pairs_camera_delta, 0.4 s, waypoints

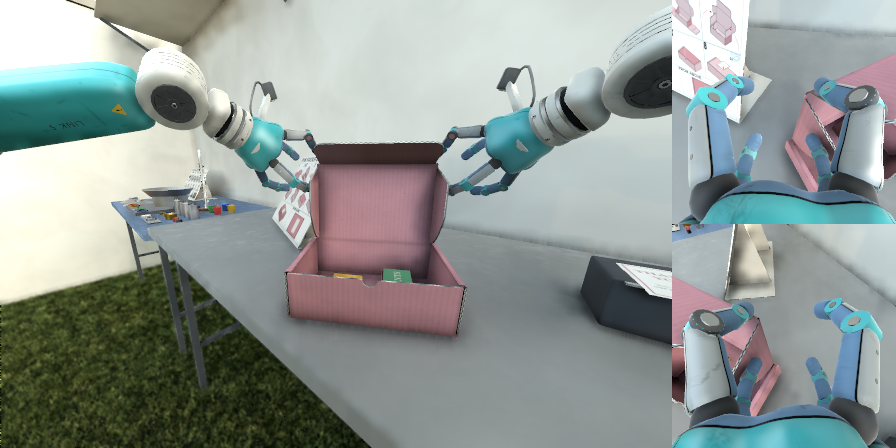R 212 -91 388, -33 22 92, 75 65 11, 79, tips 0 -46 123, 46 0 123, 0 46 123, -46 0 123. L -68 -103 432, 58 26 77, 73 -59 -34, 80, tips 0 47 123, 46 0 123, 0 -47 123, -46 0 122. Base. Head 10 14. Camera 226, 0 -97 -25

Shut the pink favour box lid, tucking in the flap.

R: position x=-11 y=+0 z=+5 rotation rx=-1.6 ry=-2.5 rz=-12.1 grip=+1 thumb thumb_x=+0 thumb_y=+0 thumb_z=+0 index index_x=+0 index_y=+0 index_z=+0 middle middle_x=+0 middle_y=+0 middle_z=+0 ring ring_x=-2 ring_y=+0 ring_z=+0 | L: position x=+13 y=+1 z=+1 rotation rx=+1.8 ry=+2.7 rz=+12.5 grip=+1 thumb thumb_x=+0 thumb_y=+0 thumb_z=+0 index index_x=+0 index_y=+0 index_z=+0 middle middle_x=+0 middle_y=+0 middle_z=+0 ring ring_x=-3 ring_y=+0 ring_z=+1 | base forward=+0 left=+0 turn_left=+0.0
